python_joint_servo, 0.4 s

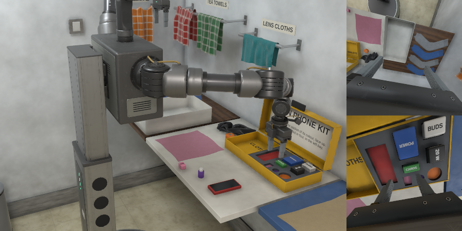R joints 90 31 -110 76 -70 5 -45, 594 -304 885, 0 0 -100, 1 -100 0, 60. L joints -8 147 17 100 -79 55 118, 398 455 1318, 0 0 -100, 0 100 0, 110. Torso joints 770. Base. Camera -403 -1389 1648, 39 83 -39, 90 -43 1
right.servo_j([1.574, 0.544, -1.924, 1.328, -1.225, 0.088, -0.783])
right.gripper.move(0.060)
left.servo_j([-0.131, 2.560, 0.296, 1.739, -1.385, 0.966, 2.066])
left.gripper.move(0.110)
torso.move(0.770)
base.move(0.000, 0.000, 0.000)

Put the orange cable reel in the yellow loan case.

right.servo_j([1.573, 0.532, -1.918, 1.346, -1.223, 0.076, -0.771])
right.gripper.move(0.066)
left.servo_j([-0.132, 2.560, 0.295, 1.738, -1.384, 0.966, 2.065])
